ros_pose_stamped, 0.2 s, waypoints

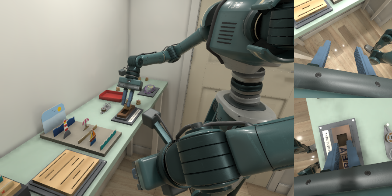R 472 -80 66, 16 45 -88, 95 -30 2, 17. L 364 379 135, 29 -60 -74, -90 -44 0, 52. Base. Camera 381 667 438, -1 -91 -41, -100 -1 5
right_pose: {position: {x: 0.4724, y: -0.0802, z: 0.0662}, orientation: {x: -0.779, y: -0.578, z: -0.204, w: 0.136}}
right_gripper: {position: 0.0168}
left_pose: {position: {x: 0.3638, y: 0.3785, z: 0.1353}, orientation: {x: 0.793, y: -0.492, z: 0.304, w: 0.192}}
left_gripper: {position: 0.0516}
base: {forward: 0.0000, left: 0.0000, turn_left: 0.000}

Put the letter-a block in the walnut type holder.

right_pose: {position: {x: 0.4721, y: -0.0812, z: 0.0582}, orientation: {x: -0.779, y: -0.578, z: -0.204, w: 0.136}}
right_gripper: {position: 0.0003}
left_pose: {position: {x: 0.3639, y: 0.3785, z: 0.1352}, orientation: {x: 0.793, y: -0.492, z: 0.304, w: 0.192}}
base: {forward: -0.0001, left: -0.0001, turn_left: 0.000}
